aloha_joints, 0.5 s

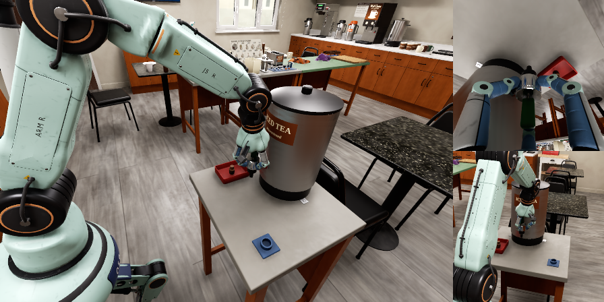R joints 2 11 100 15 47 -116, 500 24 958, 20 17 -97, -27 96 11, 36, tips 0 -25 146, 22 12 146, -23 15 146. Torso joints 174. Camera 211 -436 1365, 32 76 -57, 93 -37 3
[0.043, 0.194, 1.748, 0.256, 0.829, -2.028, 0.25, 0.000, -0.025, 0.146, 0.022, 0.012, 0.146, -0.023, 0.015, 0.146, 0.174]

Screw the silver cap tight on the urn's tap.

[-0.050, 0.150, 1.813, -0.013, 0.713, -1.069, 0.15, 0.000, -0.001, 0.134, -0.011, -0.004, 0.125, 0.007, -0.005, 0.127, 0.174]
